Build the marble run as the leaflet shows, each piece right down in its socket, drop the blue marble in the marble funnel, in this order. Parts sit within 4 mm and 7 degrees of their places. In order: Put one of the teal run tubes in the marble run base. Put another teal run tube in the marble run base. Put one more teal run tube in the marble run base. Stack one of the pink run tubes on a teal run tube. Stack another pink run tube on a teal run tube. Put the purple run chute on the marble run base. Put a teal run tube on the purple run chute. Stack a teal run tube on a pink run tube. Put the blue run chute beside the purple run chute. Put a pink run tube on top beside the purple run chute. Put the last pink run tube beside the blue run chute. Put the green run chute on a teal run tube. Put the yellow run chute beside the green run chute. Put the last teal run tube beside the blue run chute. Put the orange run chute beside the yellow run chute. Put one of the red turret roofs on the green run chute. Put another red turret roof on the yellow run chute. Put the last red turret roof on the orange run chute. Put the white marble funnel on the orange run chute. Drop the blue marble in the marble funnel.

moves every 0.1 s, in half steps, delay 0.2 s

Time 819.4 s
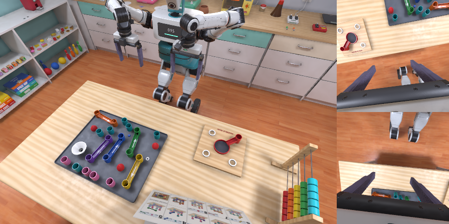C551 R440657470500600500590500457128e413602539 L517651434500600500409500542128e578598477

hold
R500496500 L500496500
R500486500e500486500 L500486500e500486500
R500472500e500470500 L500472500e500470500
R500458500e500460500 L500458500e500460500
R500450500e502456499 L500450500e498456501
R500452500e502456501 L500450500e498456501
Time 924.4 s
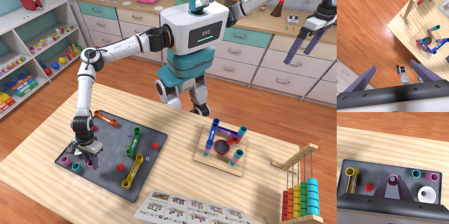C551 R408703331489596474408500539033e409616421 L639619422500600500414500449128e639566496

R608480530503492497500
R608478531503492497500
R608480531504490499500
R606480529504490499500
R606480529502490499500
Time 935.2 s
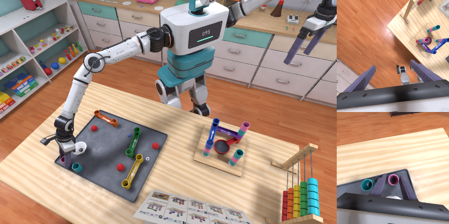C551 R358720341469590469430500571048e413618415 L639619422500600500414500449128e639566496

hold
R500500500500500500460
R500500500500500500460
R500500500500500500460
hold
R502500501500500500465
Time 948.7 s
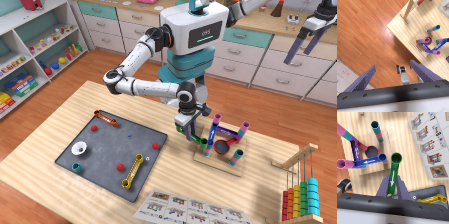C551 R525680356515598487435500424025e441622389 L639619422500600500414500449128e639566496

R600494482501466502500e601496474
R587502484501470502500e594500482
R568510487499478502500
R538508492498488501500
hold
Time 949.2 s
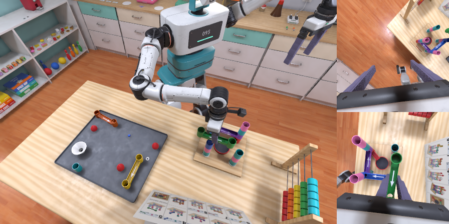C551 R553679351514599495462500408025e473621379 L640619422500600500414500449128e639566496

hold
hold
hold
hold
R519508493
R538516483
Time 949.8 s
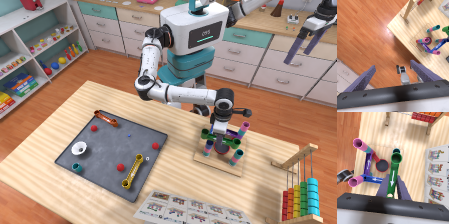C551 R554679350514599494463499407025e474621379 L639619422500600500414500449128e639566496

R540522484
R530524488500500500500
R517522492
R505520497
R500518500
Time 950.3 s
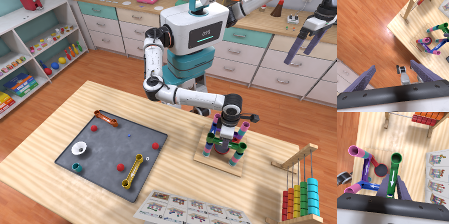C551 R562684347513599495463500407025e484623379 L640619422500600500414500449128e639566496

R498514499
R500512500
R500510500
R500506500
hold
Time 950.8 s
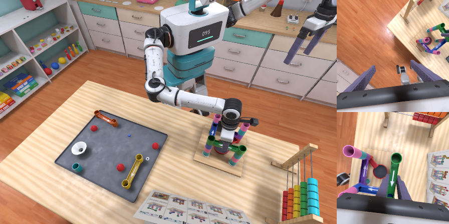C551 R562688347514599494463500407025e484625380 L639619422500600500414500449128e639566496

hold
R500506500502500501513
hold
hold
R500506500500500500500
hold
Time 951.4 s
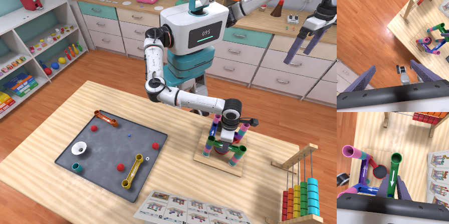C551 R562688347514599494463500407025e484625380 L639619422500600500414500449128e639566496

hold
R498486501
R499464502
R490442497500504500500
R472428495500514500500
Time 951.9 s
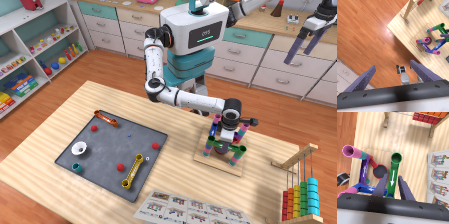C551 R562685347514599494463500407038e483624379 L639619422500600500414500449128e639566496

R446432492502524501500
R418452488502532501500
R402474486500534500503
R398492485502536501500
R400508485502536501500
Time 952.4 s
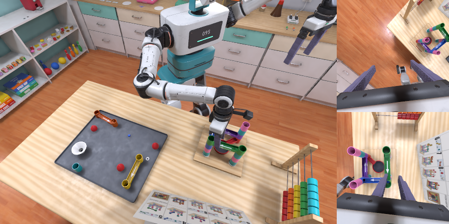C551 R545671344513599491443500418038e469618379 L639619422500600500414500449128e639566496

R402524486501536502500
R404534486501536502503
R407540485500536500500
R409542485500536500500
R411544486502536501500
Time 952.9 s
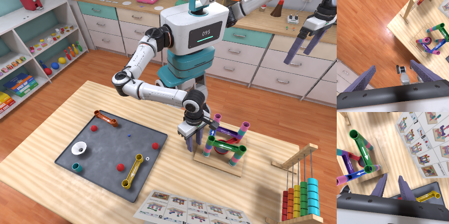C551 R518677340509599488418500442041e448620385 L639619422500600500414500449128e639566496

R412546486501536502500
R411546486499536502500
R411542484500536500500
R411540484500536500500
R411538484500536500500
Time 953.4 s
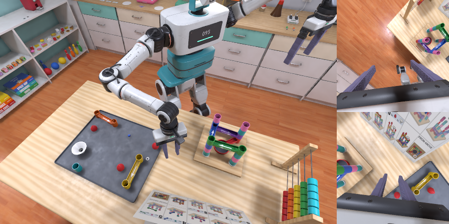C551 R494689336504599486404500474041e433622393 L639619422500600500414500449128e639566496

R411536486500536500500
R411534484499536502500
R411532484498536501500
R411530484498536499500
R411530484500536500500
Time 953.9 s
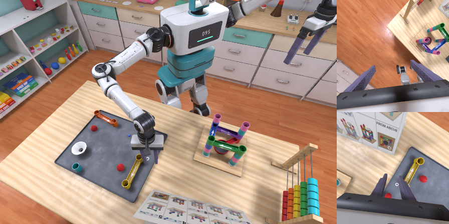C551 R472698332499599486400500505041e426622399 L639619422500600500414500449128e639566496

R421532487499532502500
R438534491499526502500
R460526493500518500500
R482512497
hold
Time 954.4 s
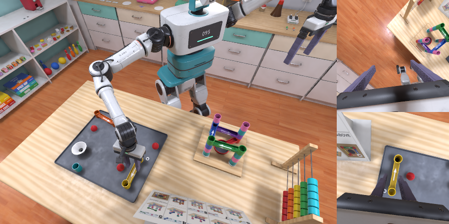C551 R450707329495599486406500535041e422622403 L639619422500600500414500449128e639566496

R500500500499500502500
hold
hold
R501520498
R501542498
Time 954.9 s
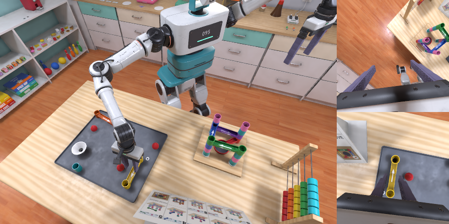C551 R450708329495599486406500535041e422622403 L639619422500600500414500449128e639566496

R501558498e514510487
R501560498
R500540500498500499500
R498520501
R498506499
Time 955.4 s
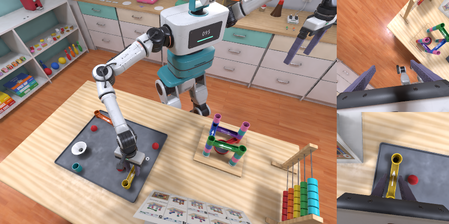C551 R450721328495599486406500535041e425625401 L639619422500600500414500449128e639566496

hold
hold
R502500501500500500460
hold
R500500500
hold
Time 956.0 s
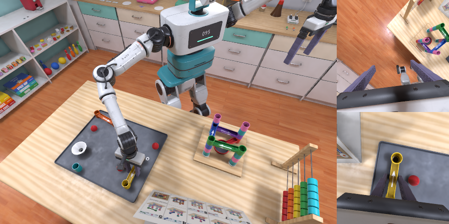C551 R450722328495599486406500535033e425625401 L639619422500600500414500449128e639566496

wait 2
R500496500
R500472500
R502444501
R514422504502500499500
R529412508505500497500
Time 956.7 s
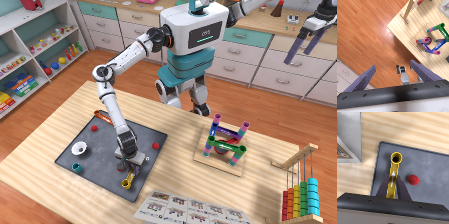C551 R450718328495599486406500535025e423623402 L639619422500600500414500449128e639566496

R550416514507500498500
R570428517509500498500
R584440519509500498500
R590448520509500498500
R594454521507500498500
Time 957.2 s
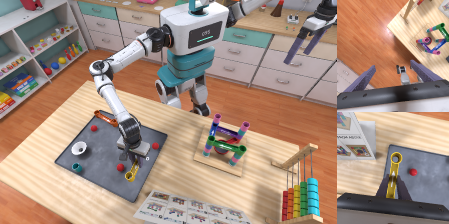C551 R463696332497599491406500535026e425620400 L639619422500600500414500449128e639566496

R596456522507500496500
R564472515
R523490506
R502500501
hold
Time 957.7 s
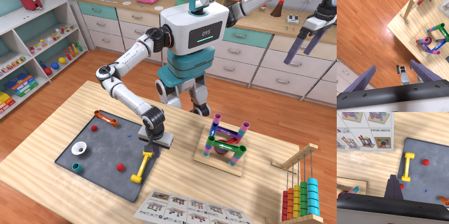C551 R484686336498600496406500535000e433621394 L640619422500600500414500449128e639566496

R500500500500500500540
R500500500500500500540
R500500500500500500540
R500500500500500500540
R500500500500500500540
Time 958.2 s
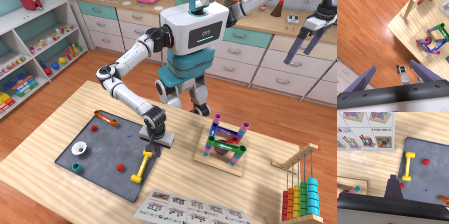C551 R484686336499600496406500535000e433621394 L639619422500600500414500449128e639566496

R500500500500500500533
hold
hold
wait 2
R479502509498490501486
R458506518496480501500
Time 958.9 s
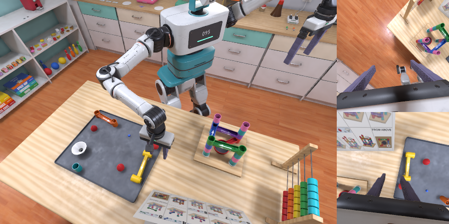C551 R484686336499600496406500535054e433621394 L639619422500600500414500449128e639566496

R442516523496474501500
R435528526496468501500
R437540524494464500500
R443550520494464500500
R455560513494466500500
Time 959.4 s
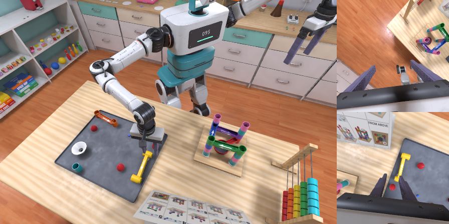C551 R472689341499600492401500517040e423619402 L639619422500600500414500449128e639566496

R469564508494466500500
R482558505496470501500
R491544502496478499500
R496524501498488499500
hold
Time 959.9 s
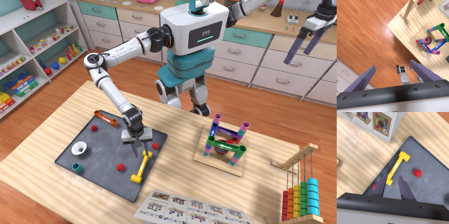C551 R462705344502599486401500484040e416617411 L639619422500600500414500449128e639566496

hold
hold
R499522498
R495544496
R496558499
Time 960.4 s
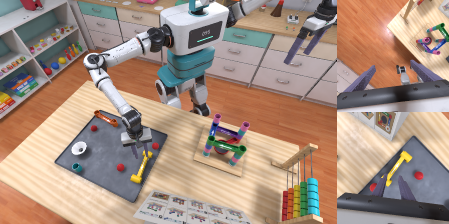C551 R461709344503599486402500479040e416618410 L639619422500600500414500449128e639566496

R500558500
R500542500
R497538503500500500461
hold
R497538503
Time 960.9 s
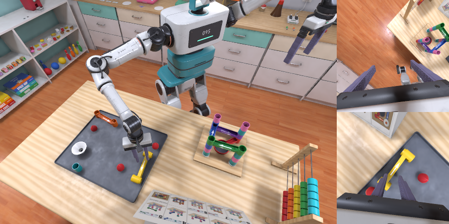C551 R461717344505599485402502479039e417620409 L640618423500600499414499449128e639566496

hold
R482538499499502510500
hold
R483536502
R483512502
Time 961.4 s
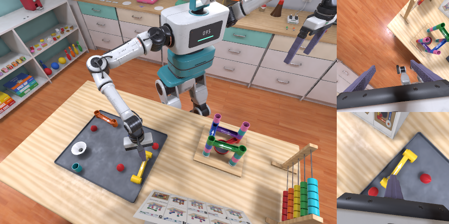C551 R463717344506599485402503480000e417620408 L640619423500600499414499449128e639566496

R485482500
R504444499501502502500
R529412502501506502500
R552412506503510503500
R571426505506510502500
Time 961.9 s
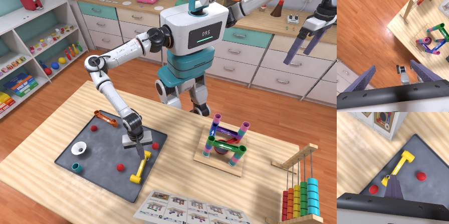C551 R463706344503599486402500482000e416618410 L639618422500600500414500449128e639566496

R582438504506510500500
R588444505506512502500e544508452
R592448506506512502500
R594452505504512501500
R594456505502512499500
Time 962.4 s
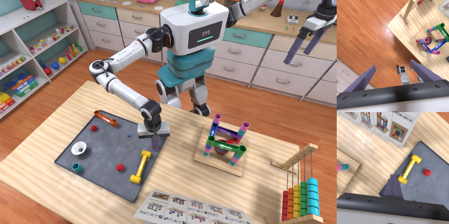C551 R486688346501600491400500492000e426620399 L639618422500600500414500449128e639566496

R596458505502512499500
R598460506502512501500
R598462506502514501500
R598464506500514500500
R599468508498512499500
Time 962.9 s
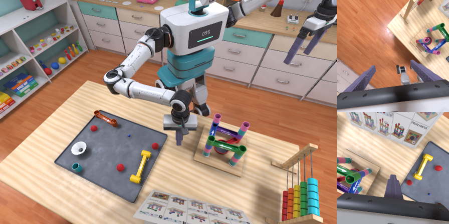C551 R512677347499600493400500505000e446621386 L639618422500600500414500449128e639566496

R601474511498514499500
R600478513498514499500
R602482513496514499500
R602488513496514501500
R603492516496514501500
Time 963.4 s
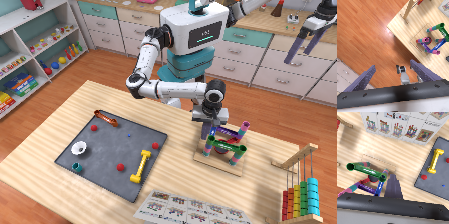C551 R540670350498600492402500518000e471619379 L639618422500600500414500449128e639566496

R603494516494514500500
R603498516494516500500
R600500513494516500500
R588504512496512501500
R570504509496510499500
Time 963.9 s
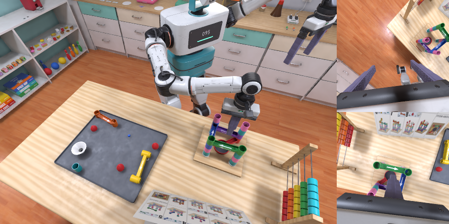C551 R565668354495599488405499531000e494617380 L639618422500600500414500449128e639566496

R538502504496506499500
hold
R500500500
hold
R500500500501500498540
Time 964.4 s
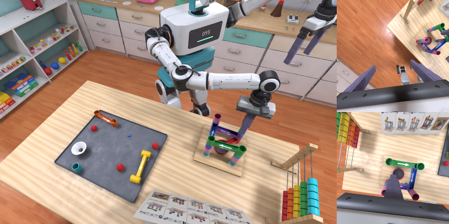C551 R578669356494599486407500537000e510615386 L639618422500600500414500449128e639566496

R500500500500500500540
R500502500500500500540
R500500500500500500540
R498500499500500500540
hold
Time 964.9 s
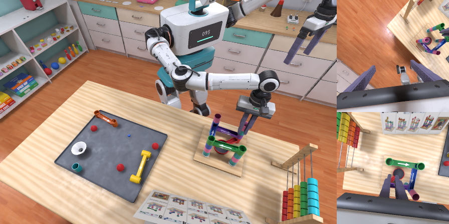C551 R578669356494599486407500537036e510615386 L639619422500600500414500449128e639566496

hold
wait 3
R474500495500496500486
R447498490500494500500
R419498486500490500500
R405498484500488500500
